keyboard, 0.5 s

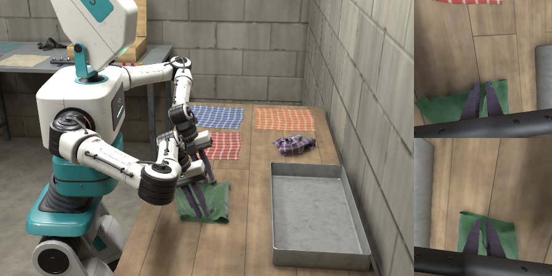R -14 849 1322, 38 92 -4, -92 38 9, 14. L 5 850 1547, 38 92 -4, 92 -38 -9, 14. Base. Camera 876, 0 41 91, 100 0 0

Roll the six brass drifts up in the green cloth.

R> a21 r2 w2 i1 j6 L> a20 r2 w2 i1 j7
